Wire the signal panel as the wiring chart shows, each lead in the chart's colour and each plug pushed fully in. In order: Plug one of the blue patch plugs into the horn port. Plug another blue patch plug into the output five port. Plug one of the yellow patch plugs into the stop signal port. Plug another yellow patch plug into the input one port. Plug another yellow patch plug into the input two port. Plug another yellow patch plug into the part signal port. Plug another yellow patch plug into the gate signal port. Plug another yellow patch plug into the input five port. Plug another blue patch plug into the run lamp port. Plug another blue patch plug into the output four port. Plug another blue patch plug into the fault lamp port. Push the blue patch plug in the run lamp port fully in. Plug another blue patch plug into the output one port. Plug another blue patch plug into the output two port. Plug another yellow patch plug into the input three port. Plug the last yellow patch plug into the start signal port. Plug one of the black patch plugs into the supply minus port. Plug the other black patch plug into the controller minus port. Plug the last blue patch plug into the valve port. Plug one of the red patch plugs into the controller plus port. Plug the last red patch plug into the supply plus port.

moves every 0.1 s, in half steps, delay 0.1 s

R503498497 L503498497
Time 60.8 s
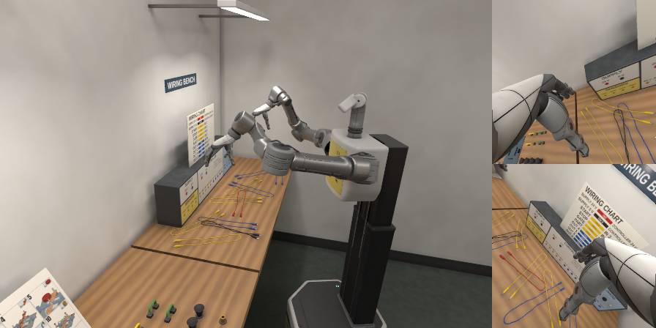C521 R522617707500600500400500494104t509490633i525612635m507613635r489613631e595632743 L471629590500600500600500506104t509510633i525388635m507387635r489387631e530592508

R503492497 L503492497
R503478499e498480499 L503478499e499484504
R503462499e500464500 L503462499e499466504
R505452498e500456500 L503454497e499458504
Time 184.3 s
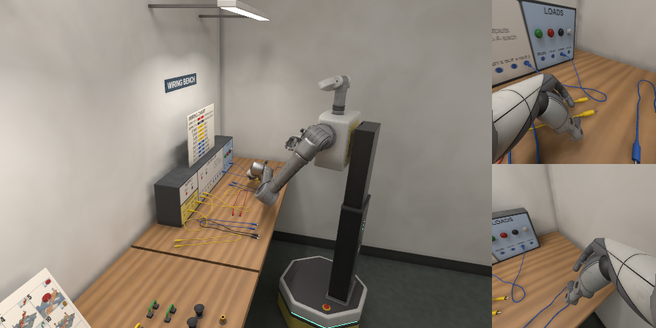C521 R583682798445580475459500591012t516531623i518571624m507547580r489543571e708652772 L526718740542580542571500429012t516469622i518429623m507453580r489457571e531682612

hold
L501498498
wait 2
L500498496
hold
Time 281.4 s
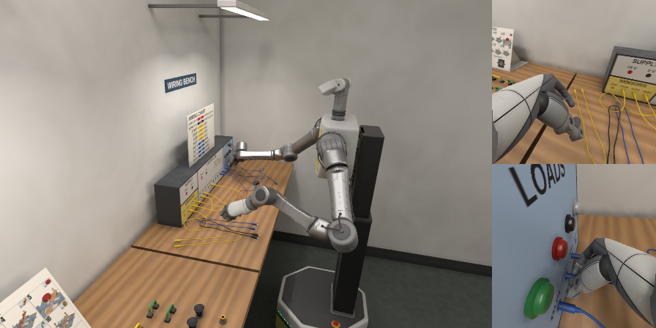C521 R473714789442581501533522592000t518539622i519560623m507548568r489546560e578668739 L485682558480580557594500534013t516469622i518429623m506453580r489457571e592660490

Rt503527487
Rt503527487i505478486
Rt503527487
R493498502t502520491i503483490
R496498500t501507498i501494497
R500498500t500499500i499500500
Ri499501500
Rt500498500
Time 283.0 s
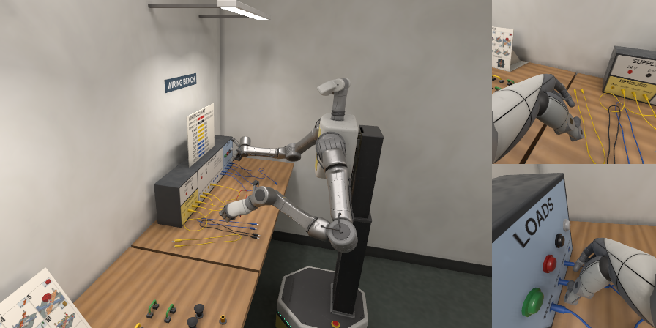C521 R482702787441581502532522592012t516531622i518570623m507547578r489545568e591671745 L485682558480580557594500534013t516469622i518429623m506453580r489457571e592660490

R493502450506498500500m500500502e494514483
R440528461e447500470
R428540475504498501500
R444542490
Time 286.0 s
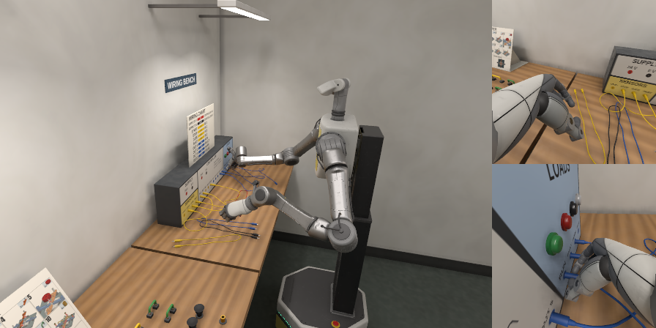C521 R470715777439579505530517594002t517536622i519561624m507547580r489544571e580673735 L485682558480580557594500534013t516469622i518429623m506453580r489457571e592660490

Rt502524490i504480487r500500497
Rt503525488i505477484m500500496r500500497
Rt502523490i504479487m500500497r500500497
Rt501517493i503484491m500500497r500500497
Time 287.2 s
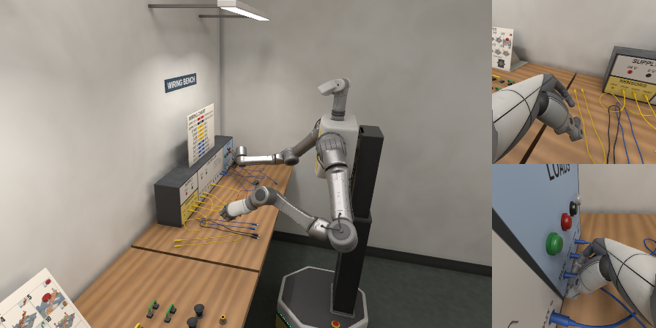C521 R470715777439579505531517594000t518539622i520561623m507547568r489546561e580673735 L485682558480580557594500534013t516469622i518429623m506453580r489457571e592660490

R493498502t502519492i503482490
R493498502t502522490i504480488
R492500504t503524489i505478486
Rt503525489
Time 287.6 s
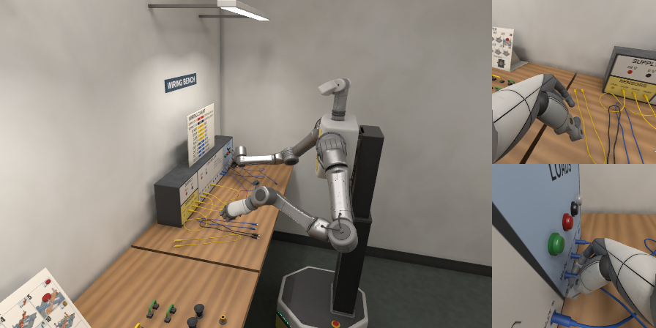C521 R470715777439579505531517594000t518539621i520560622m507549568r489546560e579672734 L485682558480580557594500534013t516469622i518429623m506453580r489457571e592660490

Rt503525489
Rt503525488
Rt503525488
Rt503525489
Rt503525489
Rt503525489
Rt502519492i504483490
R497498501t500507498i501494497
R500498500t500499500i500500501
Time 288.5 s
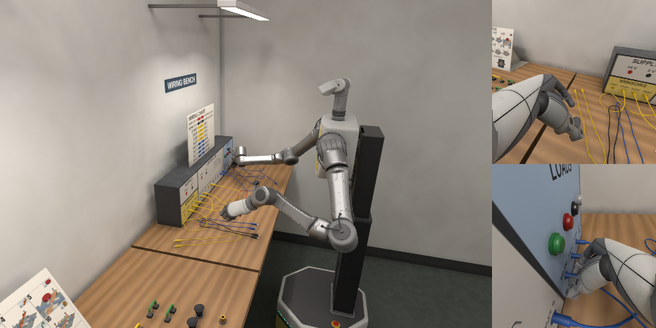C521 R470715777439579505530517594000t518538621i519560622m507549568r489546560e579672734 L485682558480580557594500534013t516469622i518429623m506453580r489457571e592660490

R502500501i500501500
Rt500499500
R503496499i500500499
R504490500t500498500i500502500
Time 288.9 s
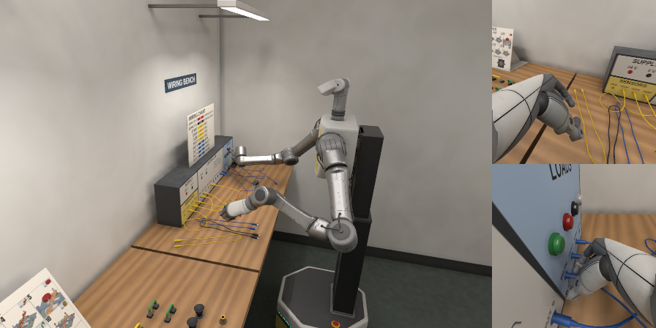C521 R469715777439579505530518594003t517536622i519562623m507549568r489546560e579673735 L485682558480580557594500534013t516469622i518429623m506453580r489457571e592660490

R512470502t499494500i499508500m500499503r500499503
R525450503500498500500i499509500m500498507r500498506e521494523
R547444494502490501500t499497501i499506501m500498508r500497507e552502537
R572448484502478501500m500499507r500499506e585510542
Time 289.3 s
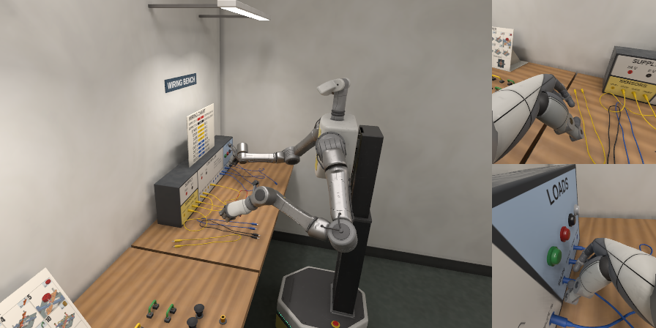C521 R475706776439579504527517595012t516531622i518571623m507547574r489544566e586673739 L484682558480580557594500534013t516469622i518429623m506453580r489457571e592660490

R591458480503462499500m499500505r500500505e616508550
R602470478504448500500r500500503e638496558
R606482478504442500500m500500502e650480560
R610488481504440501500e651462559
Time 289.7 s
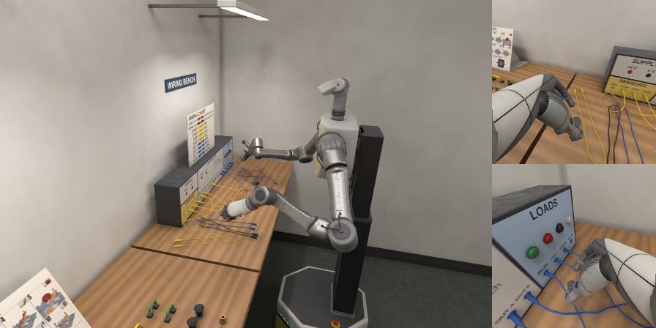C521 R496699771441580486494513599012t516531622i518571624m507547579r489543571e615672751 L485682558480580557594500534013t516469622i518429623m506453580r489457571e592660490

R609492483504440501500e650444556
R609494483504440501500e643424551
R611494484503440503500e634404546
R611494482503440503500
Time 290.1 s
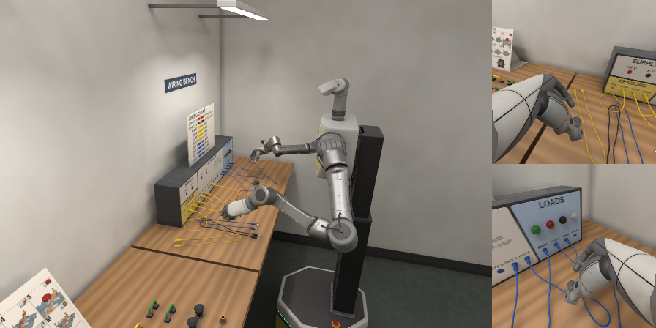C521 R523698765453580463447508584012t516531623i518571624m507547580r489543571e646657762 L485682559480580557594500534013t516469622i518429623m506453580r489457571e592660490

R610492481503440503500
R607492482500440504500
R608496480500440504500
R606500480500440504500
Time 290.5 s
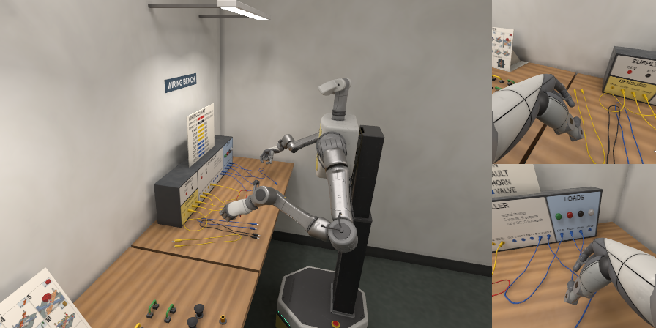C521 R547697760471580448415504553012t516531623i518571624m507547580r489543571e663625770 L485682559480580557594500534013t516469622i518429623m506453580r489457571e592660490

R594512482500444504500
R585524489500450504500e431382525
R565540497500456504500e445460516
R543558495497462501500e458522514
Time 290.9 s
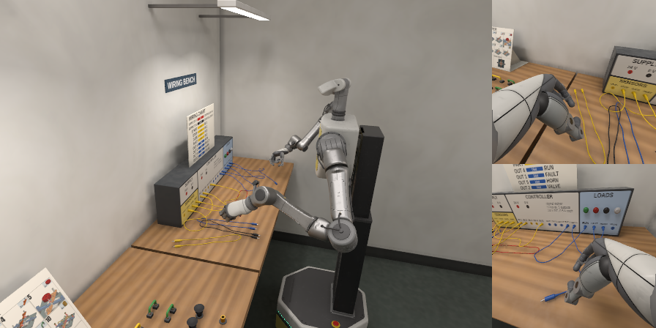C521 R562704758488580442402500520012t516531623i518571624m507547580r489543571e653601776 L484682558480580557594500534013t516469622i518429623m506453580r489457571e592661490

R520554497497476501500e471544508
R510540497498490499500
R505520498
R503506499
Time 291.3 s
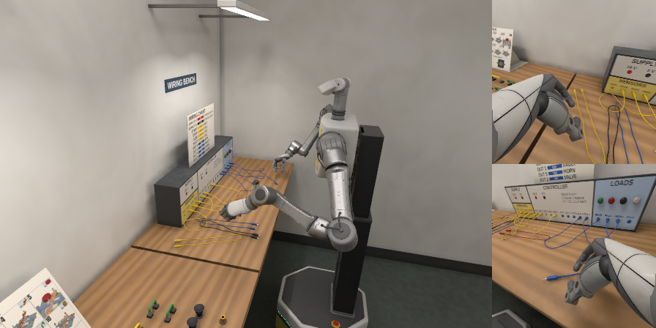C521 R564712758492580440401500512012t516531623i518571624m507547580r489543571e649608777 L485682559480580557594500534013t516469622i518429623m506453580r489457571e592660490

hold
hold
hold
R494506483500488500500
R485514465500474500500
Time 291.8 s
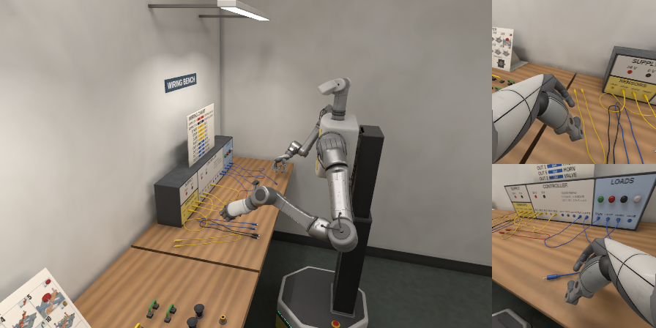C521 R564712757493580440401500511012t516531623i518571624m507547580r489543571e647609777 L485682559480580557594500534013t516469622i518429623m506453580r489457571e592660490

R479520454500466500500
R477524449500462500500
R477528447500460500500
R480530450500462500500
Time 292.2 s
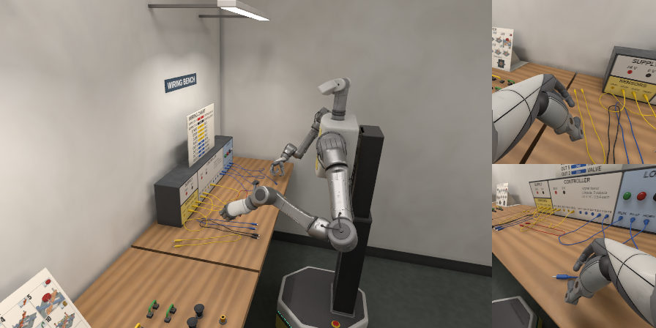C521 R560718747509580440401500485012t516531623i518571624m507547580r489543571e636617779 L485682559480580557594500534013t516469622i518429623m506453580r489457571e592660490

R487530465500476500500
R494528481
R499522491500498500500
R501518498
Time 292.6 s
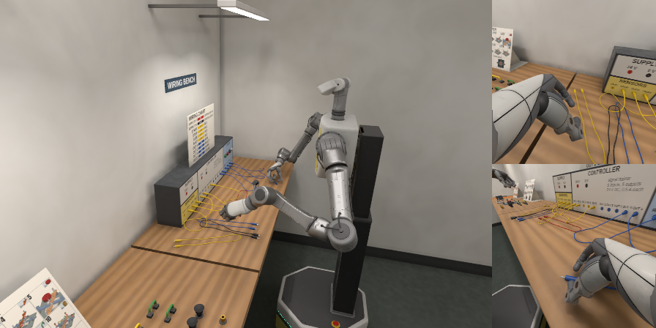C521 R558725741518580442404500471012t516531623i518571624m507547580r489543571e630623778 L485682559480580557594500534013t516469622i518429623m506453580r489457571e592660490

R501510498
R503504499t500502500i500498500
Rt501505500i501495500
hold
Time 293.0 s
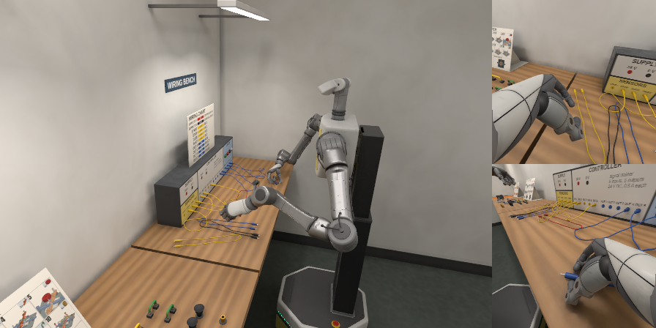C521 R558727741518580442405500470010t517532622i518570624m507547580r489543571e629625778 L485682559480580557594500534013t516469622i518429623m506453580r489457571e592660490

R501502498t501505500i501495500
Rt501504500i500495500
Rt501504500i500495500
Rt501504500i500495500
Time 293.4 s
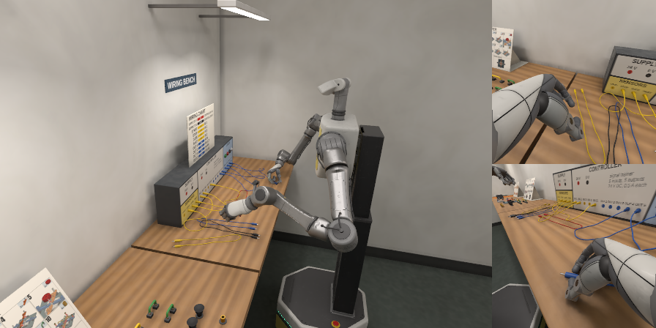C521 R557727740518580442405500470001t518538622i519564624m507547580r489543571e629625778 L485682559480580557594500534013t516469622i518429623m506453580r489457571e592660490

Rt500501500i500498499
Rt500505498i501494497m500500498r500500498
Rt501510496i502490495m500500496r500500497
Rt501511496i502490495r500500497
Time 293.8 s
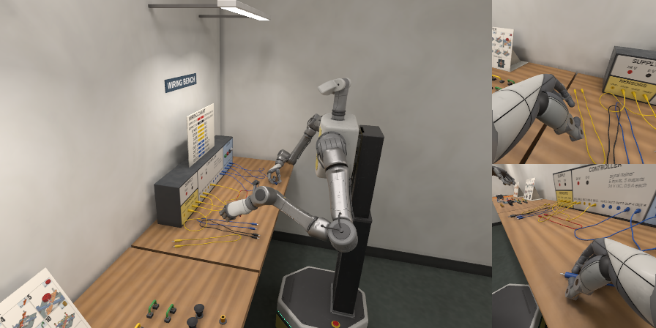C521 R557727740518580442405500470000t518539622i519562623m507547578r489543569e629625778 L485682559480580557594500534013t516469622i518429623m506453580r489457571e592660490

Rt501511496i502490495m500500497r500500497
Rt501511497m500500497r500500497
Rt501510497m500500497r500500497
Rt500510497m500500497r500501497
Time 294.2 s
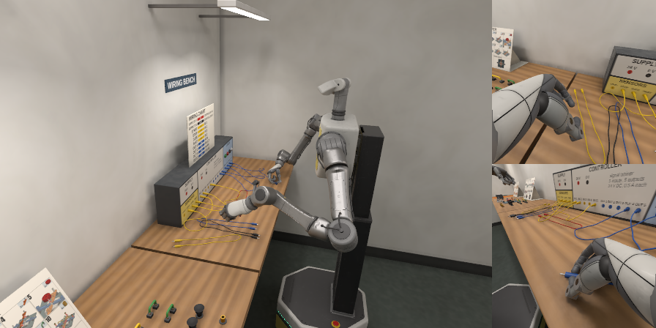C521 R558727741518580442404500470000t518540622i520562623m507547574r489543565e629625778 L485682559480580557594500534013t516469622i518429623m506453580r489457571e592660490

R502498501t500510496m500500497r500501497
R503488499t500510496m500500497r500501497
R501472498t501508497i501491496m500500497
R501454498501506498500t500505499i500495498m500501497r500501498
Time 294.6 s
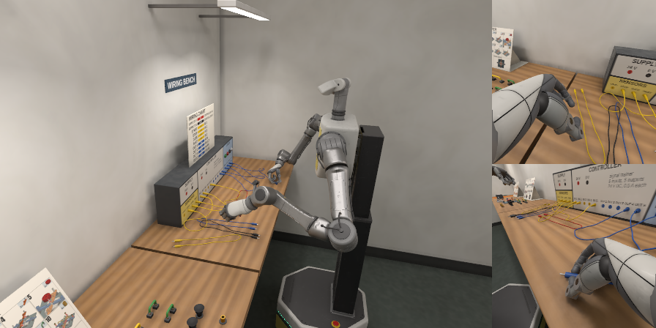C521 R558725741518580442405500470000t518540622i520562623m507547570r489545562e630623778 L485682559480580557594500534013t516469622i518429623m506453580r489457571e592660490

R497440497501516498500t500504499i500496498r500502499
R485432494501532498500i501495498m500502499
R468430488501548496500t500504498i501495498m500501500
R449446481501554496500t500505498i501494497
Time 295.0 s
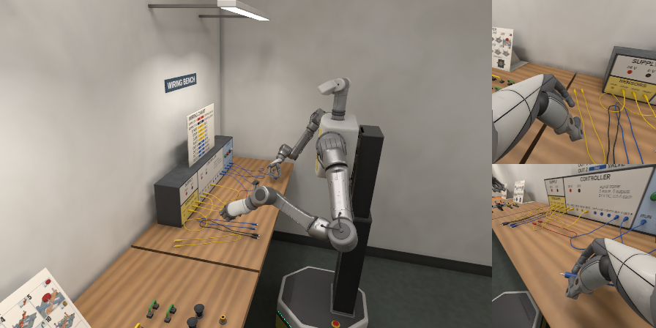C521 R554712740509580441401502488000t518539622i519562624m507548568r489547561e637611779 L485682559480580557594500534013t516469622i518429623m506453580r489457571e592660490

R434468476500556496500t500507498i501493497
R427488473500556494500t500508497i501492496
R423496471500556494500t501509497i502491496
R421498471500558496500t501510496i502490495
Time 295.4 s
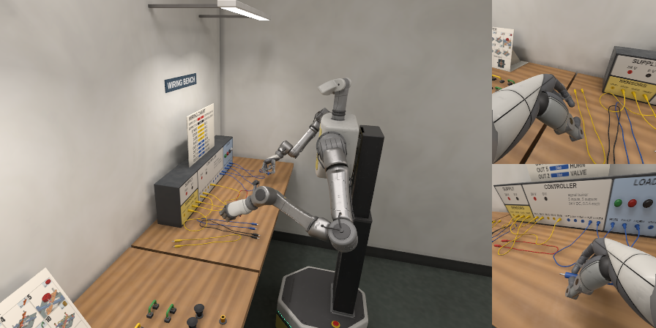C521 R539706735488580441405507529000t518539622i519562623m507549568r489547561e641622777 L485682558480580557594500534013t516469622i518429623m506453580r489457571e592660490

R422500473499558497500t501511496e483618470
R421500471499558497500t501511496i502489495e461616466
R420498468499558497500t501511496
R418498467499558497500t501511496
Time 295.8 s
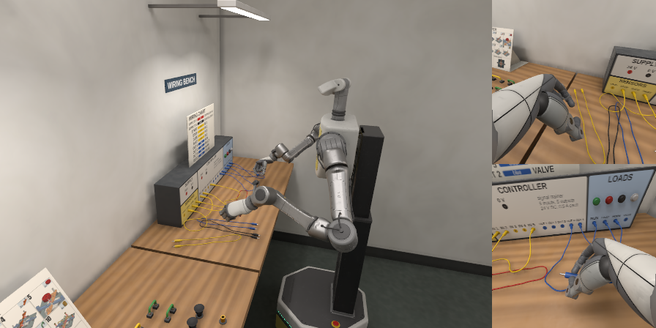C521 R519706728465580451429512570000t518540622i520561623m507549568r489547561e634646770 L485682559480580557594500534013t516469622i518429623m506453580r489457571e592660490

R418500469499556497500t501511496
R419502470497556497500t501511496e396596429
R418500467497558497500t501511496e386584421
R419500465497558497500e379574412
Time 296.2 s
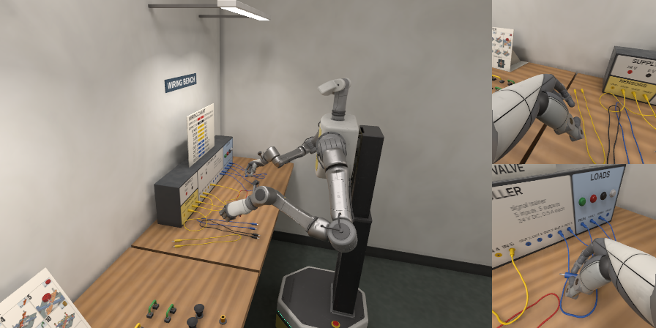C521 R502707724451580464460516590000t518540622i520561624m507549568r489547561e613667756 L485682559480580557594500534013t516469622i518429623m506453580r489457571e592660490

R419502465497556497500e377560405
R416502467496556499500e378544399
R416502469496558500500e378528392
R414508472496556500500e380512391
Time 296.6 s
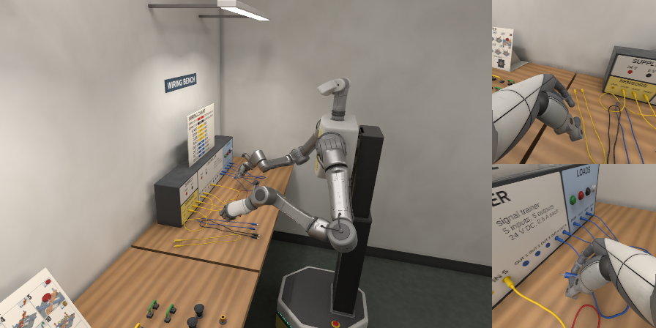C521 R481707718441580487506520598000t518540622i520561624m507549568r489547561e588677735 L485682558480580557594500534013t516469622i518429623m506453580r489457571e592660490

R416514479496550499500e388496399
R424520491498532499500e412484427
R435524501e439480458
R455522507e462482477
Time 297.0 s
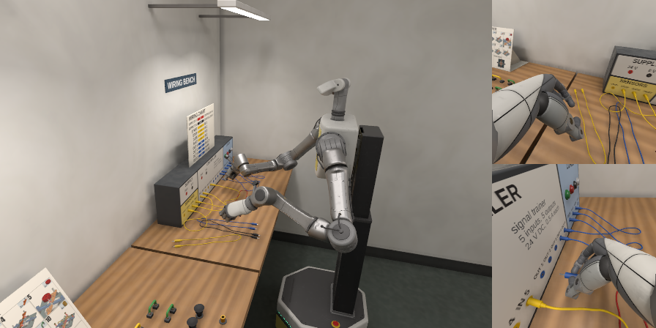C521 R464712716440580500530522593000t518540622i520561624m507549568r489547561e569675720 L484682558480580557594500534013t516469622i518429623m506453580r489457571e592660490

R474516507
R486508503
R494504500
Rt501509497i500491496
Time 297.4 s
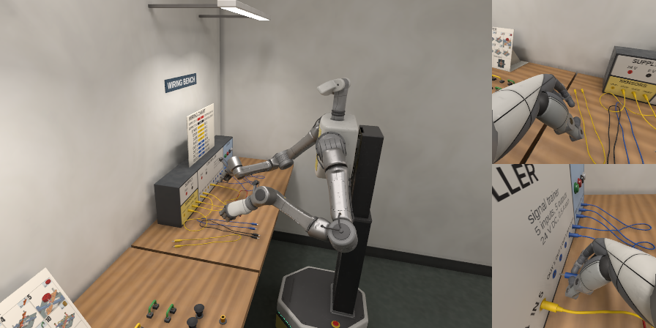C521 R460715717440580500530522593000t518540622i520561624m507549568r489547561e566673718 L485682558480580557594500534013t516469622i518429623m506453580r489457571e592660490

Rt501506498i500495497m500500499r500500499
Rt501504499i500496498
Rm500500501r499500500
Rm500500501
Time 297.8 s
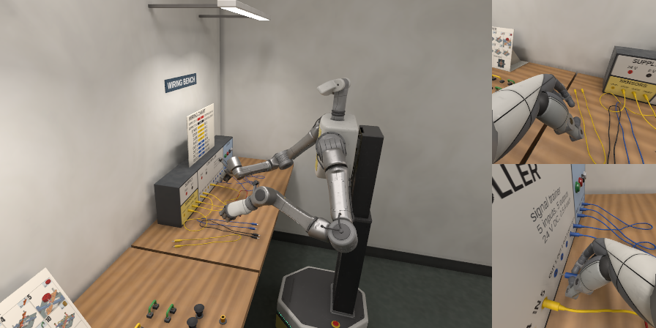C521 R460715717440580500530522593000t518539622i519562624m507549567r489547560e566673718 L485682558480580557594500534013t516469622i518429623m506453580r489457571e592660490

Rr500500501
hold
hold
R503498503
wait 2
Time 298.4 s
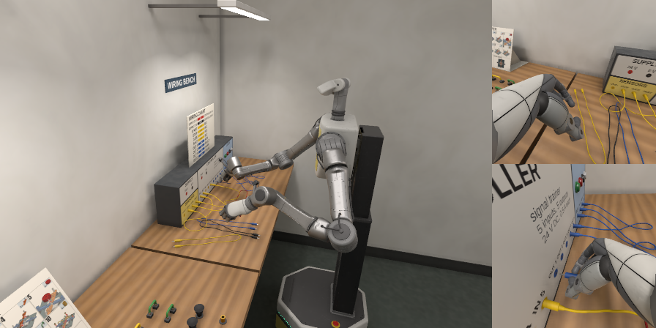C521 R460715717440580500530522593000t518539622i519562624m507549568r489547561e566673718 L485682558480580557594500534013t516469622i518429623m506453580r489457571e592660490

hold
R499498502500502500500
R495498502
R492498504
R494498504
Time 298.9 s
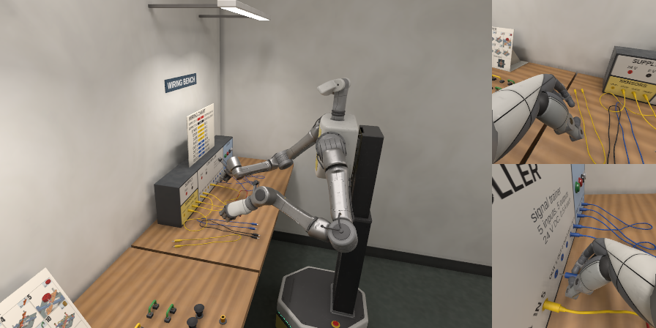C521 R458715717440580501530522593000t518539622i519562624m507549568r489547561e565672717 L485682558480580557594500534013t516469622i518429623m506453580r489457571e592660490

R494498504
R494498504499500502500
R497498503
hold
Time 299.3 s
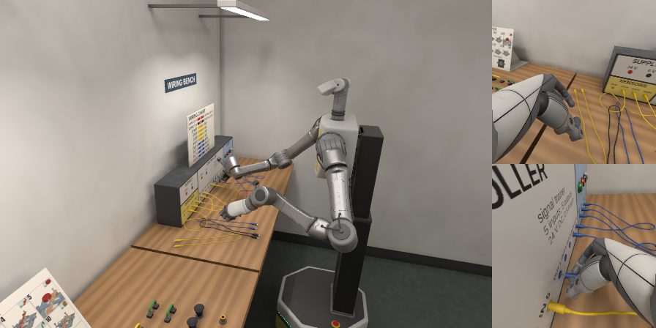C521 R457715718439580500530522593000t518539622i519562624m507549568r489547561e564672716 L485682558480580557594500534013t516469622i518429623m506453580r489457571e592660490

R501498503
hold
hold
Rt501508497i502492496m500500501r500499501
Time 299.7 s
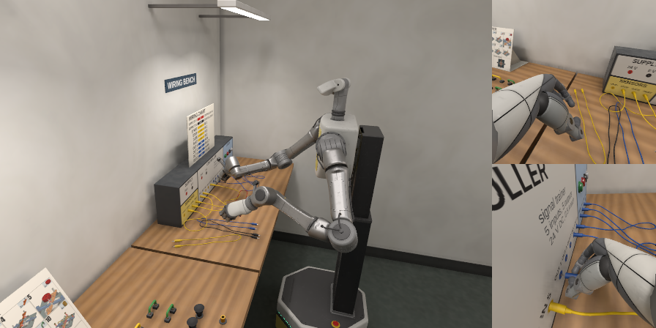C521 R457715718439579501530522593000t518539622i519562624m507549568r489547561e564672716 L485682558480580557594500534013t516469622i518429623m506453580r489457571e592660490

R499498502t501511495i502489494
Rt501512495i502488494m499500500r500500499
R497498503t501513495i502487494m500500499
R492500505t502516494i503485493
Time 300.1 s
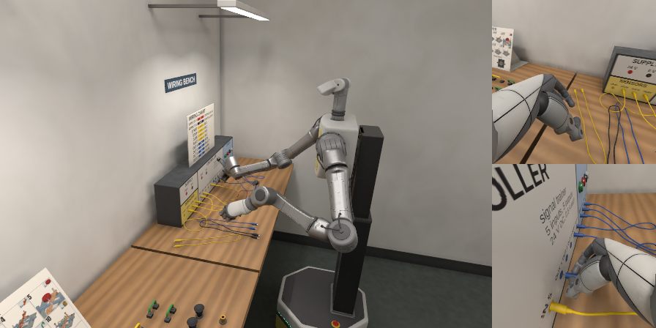C521 R456715718439580501530522593000t518539622i519561623m507549569r489546560e564672716 L485682558480580557594500534013t516469622i518429623m506453580r489457571e592660490

R489498507t502519493i504483491
R490498505t502521491i504481489
R487498506t503524489i505480488
R487498506t503526487i505478486
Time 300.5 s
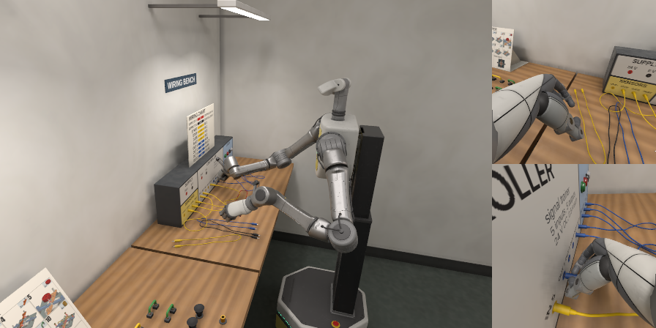C521 R454714718439580501530522593000t518539622i519560623m507548568r489546560e562670715 L485682558480580557594500534013t516469622i518429623m506453580r489457571e592660490

R490500505t503527487
Rt503527487
Rt503527487
Rt503527487
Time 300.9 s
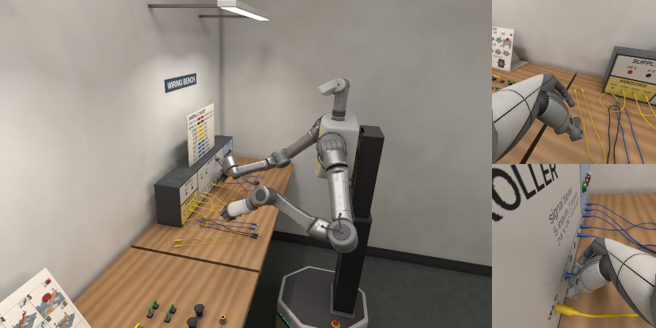C521 R454715718439580500530522593000t518539622i519560623m507548568r489546560e561670715 L485682558480580557594500534013t516469622i518429623m506453580r489457571e592660490

Rt503527487
R493498506t503527487
Rt503527487
Rt502521491i503483490
R496498505t501507497i501494497
R500498504t500499500i499500500
R501498503i499501500
hold
